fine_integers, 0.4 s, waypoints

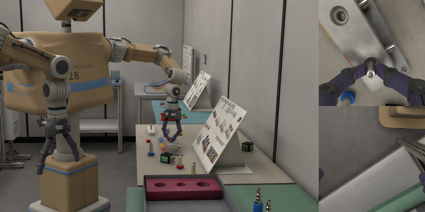R 298 -303 1017, 1 0 -100, 0 100 0, 126, tips 0 -74 146, 0 74 147. L 224 459 921, -3 0 -100, 99 16 -3, 8, tips 0 12 146, 0 -13 147. Base. Camera 1217 -1086 1426, -56 81 -19, 82 57 1
29802,-30257,101750,-12,31352,-42,12610,0,-7441,14611,0,7365,14673,22447,45857,92068,-20204,-23813,281,760,0,1160,14606,0,-1260,14685,0,0,0

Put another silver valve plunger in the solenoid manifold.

29819,-30245,101741,-14,31355,-43,12610,0,-7436,14613,0,7360,14675,22443,45854,93549,-20203,-23812,286,3707,0,2770,14609,0,-2741,14683,-3,-2,2
